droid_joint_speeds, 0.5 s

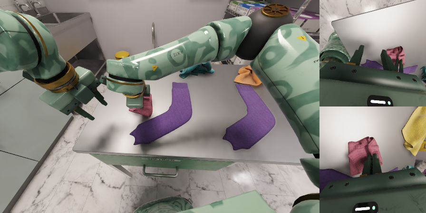R joints 121 10 -102 109 -143 104 -11, 539 -2 895, 54 -7 -84, 82 -17 54, 3. L joints 117 44 -85 122 132 -108 -16, 468 138 937, 13 -11 -99, 75 -64 17, 49. Torso joints 178. Base. Head -12 50. Camera 217 -16 1205, 63 -13 -77, -21 -98 0

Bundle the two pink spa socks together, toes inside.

[0.00, 0.00, 0.00, 0.01, 0.00, 0.01, 0.01, 0.83, 0.00, 0.00, 0.00, 0.00, 0.00, 0.00, 0.00, 0.56, 0.000, 0.000, 0.000, 0.000, 0.00, 0.00]
